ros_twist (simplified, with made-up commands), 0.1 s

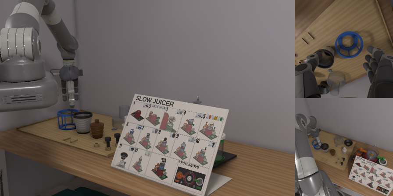R 282 621 155, 0 -1 -100, 8 100 -1, 134, tips 0 -80 176, 30 78 178, 0 78 178, -30 77 178. Base. Camera 63 -1300 595, 30 93 -22, 95 -31 -2

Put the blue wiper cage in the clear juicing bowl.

twist: {linear: {x: -0.052, y: 0.069, z: -0.073}, angular: {x: 0.00, y: 0.00, z: 0.00}}
gripper: {position: 0.134}
thumb: {thumb_x: 0.000, thumb_y: 0.000, thumb_z: 0.000}
index: {index_x: 0.000, index_y: 0.000, index_z: 0.000}
middle: {middle_x: 0.000, middle_y: 0.000, middle_z: 0.000}
ring: {ring_x: 0.000, ring_y: 0.000, ring_z: 0.000}
cmd_vel: {linear: {x: 0.000, y: 0.000}, angular: {z: 0.00}}
